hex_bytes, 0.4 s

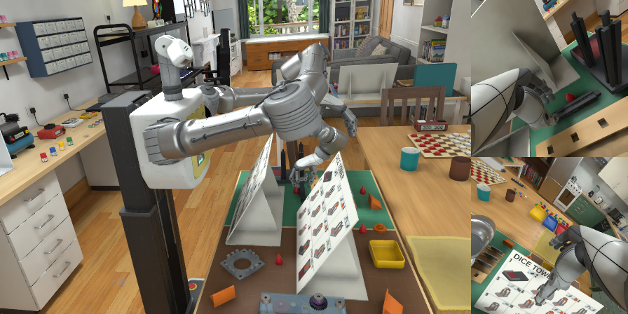R 274 400 1043, 0 100 0, 99 0 -16, 104, tips 9 -10 133, 25 112 135, 7 113 135, -11 113 131. L 223 701 1258, -5 100 1, 99 5 -10, 29, tips 15 -28 134, 26 -73 136, 7 -74 136, -11 -43 71. Base. Camera 769, -3 40 91, 100 8 0

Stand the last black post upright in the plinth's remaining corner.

8008008008008008000008008008008008008008008008008008008007FE80D87F800800800B8F800800800800800800800800800800800800800800800
